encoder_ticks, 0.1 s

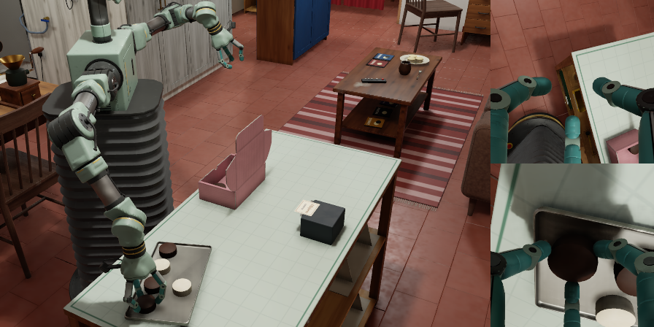R joints 4 98 -63 81 114 -31 -71, 214 -727 31, 9 -16 -98, 50 86 -9, 52, tips 0 -34 146, 29 17 147, -30 17 146. L joints 93 67 -75 127 -146 119 4, 472 347 334, 45 14 -88, 88 -25 41, 50, tips 0 33 147, 29 -17 147, -29 -16 147. Torso joints 412. Base. Camera 476 -1827 1097, 1 86 -50, 100 -2 -1
2098,3164,1327,2967,3350,1696,1238,52,0,-34,146,29,17,147,-30,17,146,3107,2805,1193,3495,385,3402,2096,50,0,33,147,29,-17,147,-29,-16,147,412,0,0,2048

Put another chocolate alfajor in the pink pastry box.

2103,3194,1324,2991,3366,1691,1236,36,0,-27,144,19,11,143,-20,11,143,3107,2805,1193,3496,385,3402,2096,50,0,33,147,29,-17,147,-29,-16,147,412,0,0,2048
